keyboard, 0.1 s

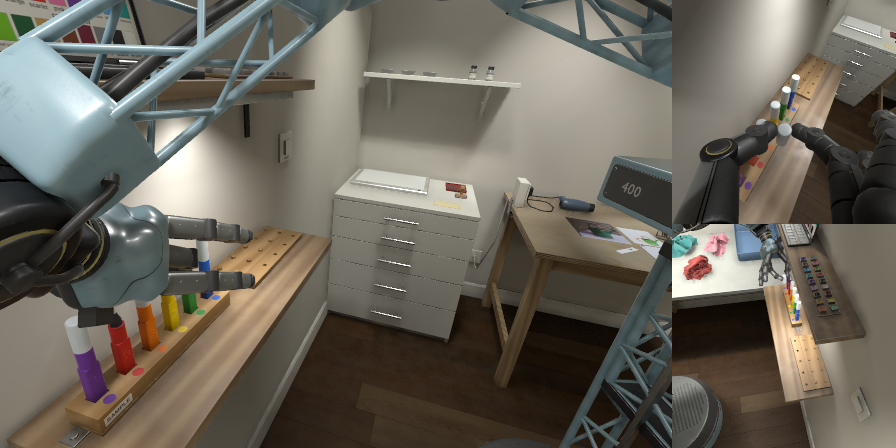R -221 249 385, -10 59 80, 98 -7 17, 16, tips 0 -20 176, 30 115 164, 0 19 178, -30 115 164. Base. Camera 443, 3 41 91, 100 -7 0

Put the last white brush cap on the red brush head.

> a10 r1 s4 i1 e2 x14
